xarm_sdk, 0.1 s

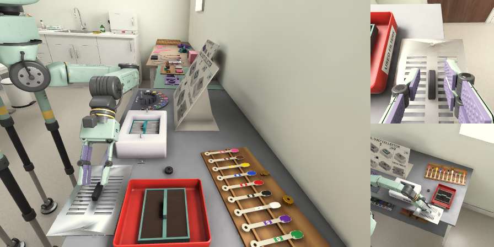R 588 -289 56, 10 -70 -70, -99 -14 0, 35. Base. Camera 828 -601 415, -5 86 -50, 99 9 5
arm.set_servo_cartesian([588.3, -288.9, 56.1, 179.7, -45.3, -81.8])
arm.set_gripper_position(247)
base.move(0.0, 0.0, 0.0)

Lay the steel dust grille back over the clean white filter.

arm.set_servo_cartesian([588.5, -287.9, 41.1, 179.8, -45.2, -81.8])
base.move(0.0, -0.1, 0.0)
